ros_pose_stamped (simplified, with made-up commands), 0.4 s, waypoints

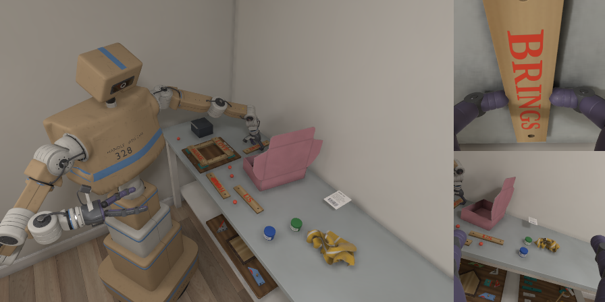R 370 -260 415, 51 86 -7, 83 -46 33, 126, tips 0 -74 146, 0 74 147. L 398 706 0, 14 28 -95, -90 44 0, 37, tips 0 27 130, 0 -27 130. Base. Camera 861 -624 1030, -36 71 -61, 88 48 3
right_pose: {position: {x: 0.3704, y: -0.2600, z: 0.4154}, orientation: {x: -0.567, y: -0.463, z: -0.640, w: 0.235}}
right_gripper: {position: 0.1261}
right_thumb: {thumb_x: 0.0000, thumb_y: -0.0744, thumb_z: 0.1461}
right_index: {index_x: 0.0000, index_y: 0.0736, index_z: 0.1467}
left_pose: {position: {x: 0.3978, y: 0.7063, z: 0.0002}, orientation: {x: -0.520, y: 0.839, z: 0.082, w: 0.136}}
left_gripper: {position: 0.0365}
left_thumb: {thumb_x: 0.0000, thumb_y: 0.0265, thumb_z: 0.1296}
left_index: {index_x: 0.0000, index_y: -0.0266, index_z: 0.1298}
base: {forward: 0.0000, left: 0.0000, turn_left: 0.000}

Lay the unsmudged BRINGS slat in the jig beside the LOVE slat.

right_pose: {position: {x: 0.3703, y: -0.2598, z: 0.4154}, orientation: {x: -0.567, y: -0.463, z: -0.640, w: 0.235}}
left_pose: {position: {x: 0.3978, y: 0.7068, z: 0.0041}, orientation: {x: -0.520, y: 0.839, z: 0.080, w: 0.139}}
left_gripper: {position: 0.0215}
left_thumb: {thumb_x: 0.0000, thumb_y: 0.0125, thumb_z: 0.1236}
left_index: {index_x: 0.0000, index_y: -0.0069, index_z: 0.1207}
